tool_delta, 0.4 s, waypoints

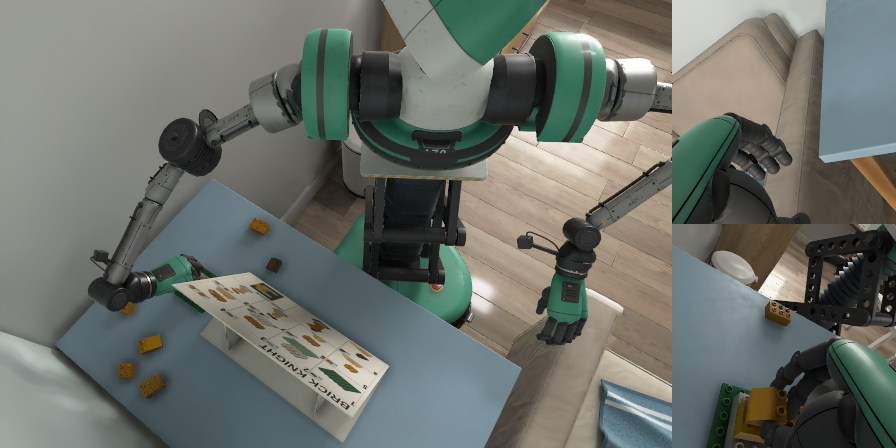R -397 988 374, 6 99 11, 75 -12 65, 16, tips 18 30 124, 25 70 126, 6 51 119, -10 43 56, -22 42 51. L 411 968 250, -4 99 -16, 15 17 97, 46, tips 15 -17 124, 21 -77 125, 4 -78 125, -12 -78 122, -27 -80 109. Base. Camera 1782, -4 89 46, 100 4 0

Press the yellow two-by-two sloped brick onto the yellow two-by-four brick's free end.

R500498510500500500485t500527490i497480494m500497499r500500500l500500500 L500500500500500500501t500500500i500500500m500499500r500500500l500499500 B500500500
